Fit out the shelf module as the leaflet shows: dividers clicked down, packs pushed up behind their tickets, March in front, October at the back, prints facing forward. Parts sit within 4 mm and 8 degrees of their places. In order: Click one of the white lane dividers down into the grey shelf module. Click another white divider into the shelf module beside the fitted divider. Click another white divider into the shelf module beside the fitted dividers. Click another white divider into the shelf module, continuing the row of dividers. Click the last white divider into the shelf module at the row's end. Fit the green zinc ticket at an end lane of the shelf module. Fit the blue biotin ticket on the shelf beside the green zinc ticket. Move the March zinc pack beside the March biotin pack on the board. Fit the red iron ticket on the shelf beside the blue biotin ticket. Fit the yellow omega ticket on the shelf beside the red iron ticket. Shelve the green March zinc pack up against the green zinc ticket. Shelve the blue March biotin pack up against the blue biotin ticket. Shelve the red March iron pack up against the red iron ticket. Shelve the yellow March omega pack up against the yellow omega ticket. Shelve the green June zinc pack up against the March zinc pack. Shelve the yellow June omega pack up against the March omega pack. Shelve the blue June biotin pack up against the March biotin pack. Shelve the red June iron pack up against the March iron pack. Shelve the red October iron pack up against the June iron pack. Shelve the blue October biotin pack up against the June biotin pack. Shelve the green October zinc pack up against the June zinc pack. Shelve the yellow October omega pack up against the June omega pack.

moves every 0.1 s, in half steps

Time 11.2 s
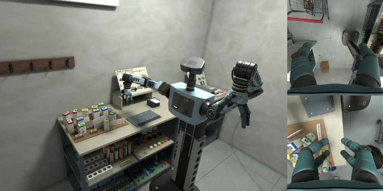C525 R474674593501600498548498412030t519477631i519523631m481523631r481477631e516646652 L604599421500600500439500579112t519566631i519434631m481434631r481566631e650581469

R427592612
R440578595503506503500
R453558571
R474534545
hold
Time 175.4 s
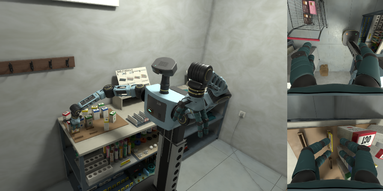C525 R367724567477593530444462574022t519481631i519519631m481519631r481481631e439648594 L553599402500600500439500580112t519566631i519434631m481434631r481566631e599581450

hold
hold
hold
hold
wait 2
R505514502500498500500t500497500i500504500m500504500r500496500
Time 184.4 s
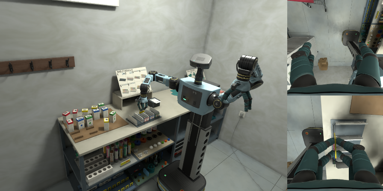C525 R510699615497600504435495576000t519493630i519508630m481508630r481494631e535638686 L629599460500600500440500580112t519566631i519434631m481434631r481566631e675581508

R500524500500502500500
R496554495
R492596493500504500500
R492620493
R498618496
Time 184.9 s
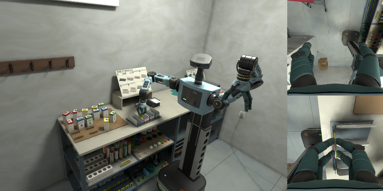C525 R509714614498600505437495577000t519493630i519508630m481508630r481494631e532640683 L629599460500600500440500580112t519566631i519434631m481434631r481566631e675581508

R503598501
R505560502t500507497i500492497r500514493
R503530503
hold
hold
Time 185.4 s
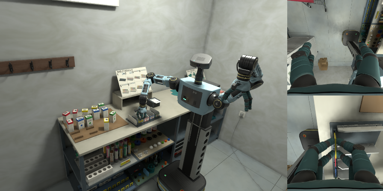C525 R509724614497600504437495577000t519493630i519508630m481508630r481494631e530643681 L629599460500600500440500580112t519566631i519434631m481434631r481566631e675581508

hold
hold
hold
R502504499501500502500
R502512499
R502520499
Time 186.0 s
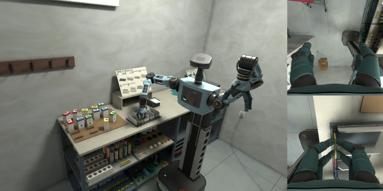C525 R509725614496600505437494577000t519493630i519508630m481508630r481494631e530643680 L629599460500600500440500580112t519566631i519434631m481434631r481566631e675581508

R502524499
R502526499500498500500
R503526501
R503524501
R501522502
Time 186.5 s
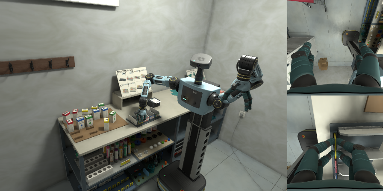C525 R509731614496600505436494577000t519493630i519508630m481508630r481494631e529645679 L629599460500600500440500580112t519566631i519434631m481434631r481566631e675581508

hold
hold
R503502501
R501500502
R501498502
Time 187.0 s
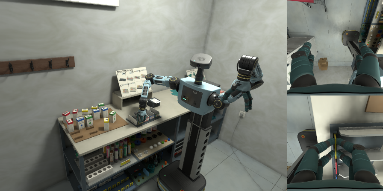C525 R509731614496600505436494577000t519494630i519508630m481508630r481494631e528645678 L629599460500600500440500580112t519566631i519434631m481434631r481566631e675581508

hold
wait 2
Rt500505498i500493497m500492497r500510495
Rt500502499i500498499m500497499r500504498
Rt500499500i500501500m500501500r500499500
Rt500497500i500503500m500503500r500497500
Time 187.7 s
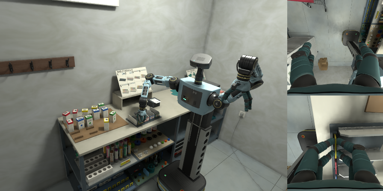C525 R509731614496600505436494577000t519493630i519509631m481509631r481493631e529645679 L629599460500600500440500580112t519566631i519434631m481434631r481566631e675581508

Rt500495500i500505500m500505500r500495500
Rt500481500i500518500m500518500r500480499
R503498501t500472500i500528500m500528500r500470499
Rt500472500i500527500m500527500r500470499
Rt500482500r500480500
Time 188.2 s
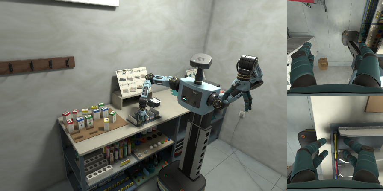C525 R509731614496600505436494577050t519467631i519532631m481533631r481468631e529645679 L629599460500600500440500580112t519566631i519434631m481434631r481566631e675581508

hold
Ri500504500
hold
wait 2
R501496502
R501476502
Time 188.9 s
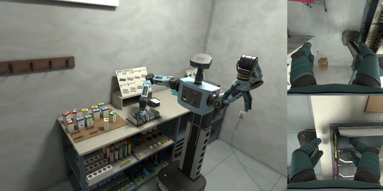C525 R509731614496600505436494577067t519459631i519542631m481541631r481458631e529645679 L629599460500600500440500580112t519566631i519434631m481434631r481566631e675581508

R501450502
R501412502
R495384504
R471380519
R439392540499498498500
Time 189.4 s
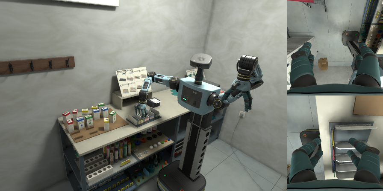C525 R506712615496600504436494577067t519459631i519542631m481541631r481458631e532641683 L629599460500600500440500580112t519566631i519434631m481434631r481566631e675581508

R405426562498496496500
R382460579
R368484588497496497500
R365494591497494499500
R364498592497494499500
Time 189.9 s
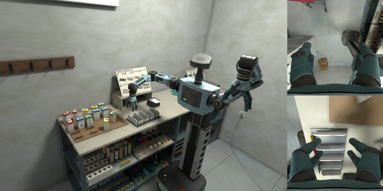C525 R482705631499600502433498574067t519459631i519542631m481541631r481458631e535638686 L629599460500600500440500580112t519566631i519434631m481434631r481566631e675581508

R364498592497494499500
R367500590
R372498586498496501500e456508452
R394500572499496503500
R420498556501496502500
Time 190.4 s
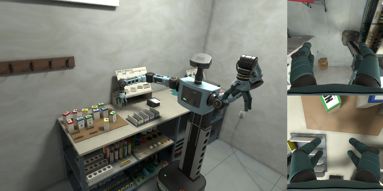C525 R456705647501600499431501572067t519459631i519542631m481542631r481458631e527640677 L629599460500600500440500580112t519566631i519434631m481434631r481566631e675581508

R454498534
R479498516
hold
hold
hold
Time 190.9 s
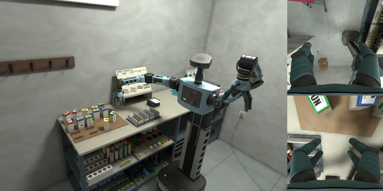C525 R452705651500600500430500572067t519459631i519542631m481541631r481458631e524641674 L629599460500600500440500580112t519566631i519434631m481434631r481566631e676581508

hold
B502500500
B508500500
B516500500
B525500500
R496502495500500500500 B534500500
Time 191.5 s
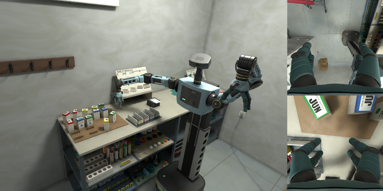C525 R448705647500600500430500572067t519459631i519542631m481541631r481458631e520641670 L625599457500600500440500580112t519566631i519434631m481434631r481566631e670581504

B541500500
B547499500
B552499500
R503498501 B556500500
B558500500
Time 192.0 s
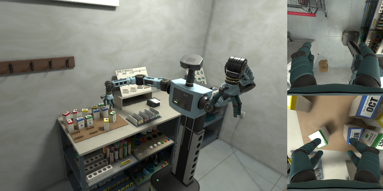C525 R427705632500600500430500572067t519459631i519542631m481541631r481458631e500641655 L604599442500600500440500580112t519566631i519434631m481434631r481566631e650581489

B559500500
B559499501
B557499501
B554499500
B549500500
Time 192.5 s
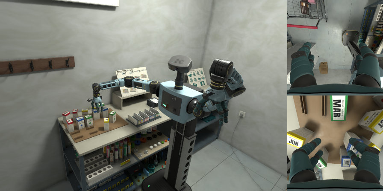C525 R403705614500600500430500572067t519459631i519542631m481541631r481458631e476641637 L580599423500600500440500580112t519566631i519434631m481434631r481566631e627581472

B544500500
B537500500
B529500500
B520500500
B511500500
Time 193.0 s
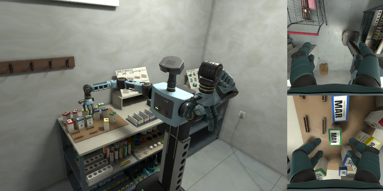C525 R388705602500600501430500572067t519459631i519542631m481541631r481458631e462641627 L565599412500600500440500580112t519566631i519434631m481434631r481566631e613581461

hold
hold
hold
hold
hold
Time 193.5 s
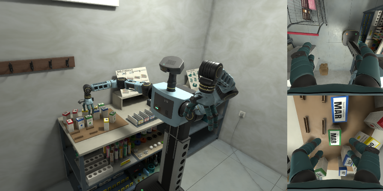C525 R388705603500600500430500572067t519459631i519542631m481541631r481458631e461641626 L566599412500600500440500580112t519566631i519434631m481434631r481566631e612581460

hold
hold
hold
R504508500
R501518497
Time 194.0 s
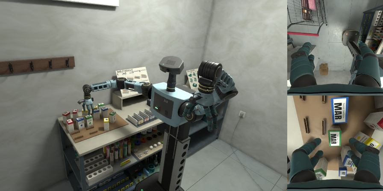C525 R388705602500600500430500572067t519459631i519542631m481541631r481458631e461641626 L565599412500600500440500580112t519566631i519434631m481434631r481566631e612581460

R498528496
R498526496500498500500
R500518500
hold
R504502500
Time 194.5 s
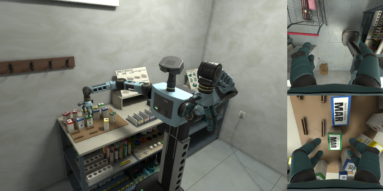C525 R387710602500600500430500571067t519459631i519542631m481541631r481458631e460642624 L565599412500600500440500580112t519566631i519434631m481434631r481566631e612581460

hold
hold
hold
hold
hold
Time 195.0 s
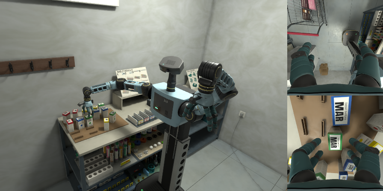C525 R388710602500600500430500571067t519459631i519542631m481541631r481458631e460642624 L565599412500600500440500580112t519566631i519434631m481434631r481566631e612581460

hold
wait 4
R501510497t500512500i500488500m500488500r500512500
R500524496498500501500
R500538496t500512500i500488500m500488500r500512500
R501544497t500504500i500492500m500492500r500508500
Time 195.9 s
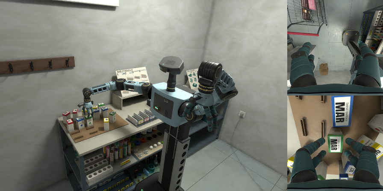C525 R387713601500600500430500571046t519470631i519531631m481531631r481468631e459643623 L565599412500600500440500580112t519566631i519434631m481434631r481566631e612581460

R503544501t500505499i500493499m500493499r500507499
R503536501t500504500i500496500m500496500r500505500
R503524501t500502500i500499500m500501500r500501500
Rt500504499i500491498m500491498r500509498
Rt500510497i500481495m500481495r500518495
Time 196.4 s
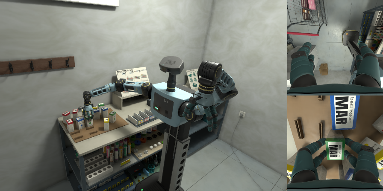C525 R387720601500600500430500571039t519473631i519528631m481528631r481473631e459645622 L565599412500600500440500580112t519566631i519434631m481434631r481566631e612581460

Rt500514496i500475492m500475492r500524492
hold
R502498499
R502482499
R502460499
R503422501
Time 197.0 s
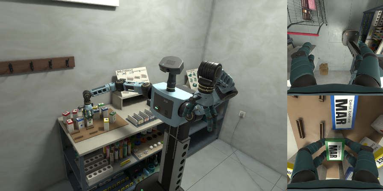C525 R387717601500600500430500571036t519474630i519526631m481526631r481474631e459645623 L565599412500600500440500580112t519566631i519434631m481434631r481566631e612581460

R504390500
R514364498 L504500500
R529356491
R567378479500502500500
R604414464502504499500
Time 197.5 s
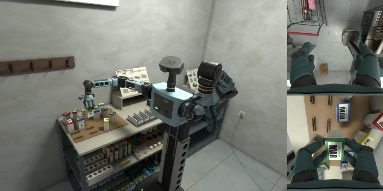C525 R393692599499600499430499571036t519474630i519526631m481526631r481474631e463639629 L565599412500600500440500580112t519566631i519434631m481434631r481566631e612581460

R634452453501506497500
R652478447499506498500
R659492444498506496500
R661498443498506496500
R658498442498506496500e549494537
